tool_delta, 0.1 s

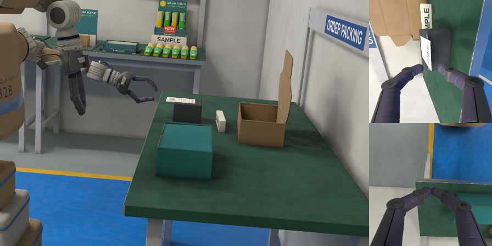R -232 350 1369, 21 98 -1, 3 0 100, 0, tips 0 -6 145, 0 7 146. L -90 474 2189, 96 30 -2, -30 96 1, 24, tips 0 21 146, 0 -20 147. Base. Camera 1347, 2 26 97, 100 -8 0

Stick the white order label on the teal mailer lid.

R500500500500500500501t500501499i500497498 L500501511501500500499t500500500i500500500
